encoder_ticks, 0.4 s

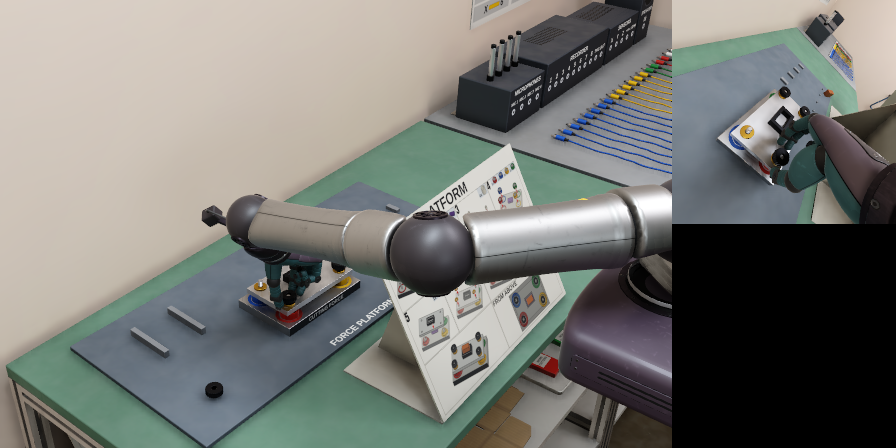R joints -53 89 -70 62 41 68 90, 631 141 70, 0 2 -100, 12 -99 -2, 35, tips 15 21 125, 23 72 126, 6 71 125, -10 40 66, -22 39 59. Torso joints 781. Base. Camera -165 1018 951, 53 -66 -53, -78 -62 1
1439,3057,1255,2749,2518,2826,3068,35,15,21,125,23,72,126,6,71,125,-10,40,66,-22,39,59,781,0,0,2048

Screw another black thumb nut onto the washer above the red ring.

1410,2894,1434,3021,2522,2319,2492,35,15,22,125,24,73,126,7,71,126,-10,40,65,-22,39,59,780,0,0,2048
